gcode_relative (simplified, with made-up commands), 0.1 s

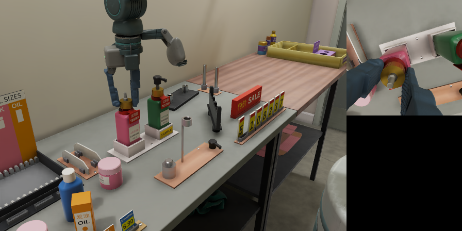R 675 22 155, 1 0 -100, -52 -86 0, 32. Camera 79 508 474, 61 -66 -43, -74 -67 -1

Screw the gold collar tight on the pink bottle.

G91 G1 X-2.4 Y2.6 Z0.0 A0.4 B-0.3 C-11.5 S20.6
